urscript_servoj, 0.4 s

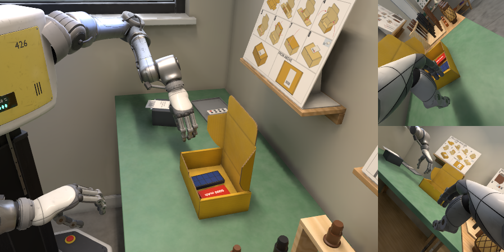R joints 6 55 -56 141 13 -26 21, 384 -62 901, 25 47 -85, 39 75 53, 45, tips 14 20 134, 25 81 136, 6 81 135, -12 81 131. L joints -23 81 -7 141 47 -39 12, 413 379 915, 13 7 -99, -76 65 -5, 57, tips 13 -14 134, 25 -87 135, 6 -87 135, -11 -88 131. Torso joints 751. Base. Camera 853 -452 1495, -38 77 -51, 89 46 3
servoj([0.1134, 0.9588, -0.9782, 2.4627, 0.2301, -0.4490, 0.3692]) # right
rq_move(145) # right
set_thumb([0.014, 0.020, 0.134]) # right
set_index([0.025, 0.081, 0.136]) # right
set_middle([0.006, 0.081, 0.135]) # right
set_ring([-0.012, 0.081, 0.131]) # right
servoj([-0.4023, 1.4191, -0.1215, 2.4665, 0.8153, -0.6861, 0.2124]) # left
rq_move(116) # left
set_thumb([0.013, -0.014, 0.134]) # left
set_index([0.025, -0.087, 0.135]) # left
set_middle([0.006, -0.087, 0.135]) # left
set_ring([-0.011, -0.088, 0.131]) # left
set_torso([0.751])
set_base([0.000, 0.000, 0.0000])

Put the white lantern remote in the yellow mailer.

servoj([0.1120, 0.9542, -0.9759, 2.4595, 0.2359, -0.4518, 0.3615]) # right
set_thumb([0.013, 0.020, 0.134]) # right
set_index([0.025, 0.081, 0.135]) # right
servoj([-0.9535, 1.5096, 0.2996, 2.3815, 1.0362, -0.4059, -0.0763]) # left
rq_move(115) # left
set_thumb([0.012, -0.014, 0.134]) # left
set_index([0.025, -0.086, 0.135]) # left
set_middle([0.007, -0.087, 0.135]) # left
set_ring([-0.011, -0.088, 0.132]) # left
set_torso([0.753])
set_base([0.000, 0.000, -0.0002])
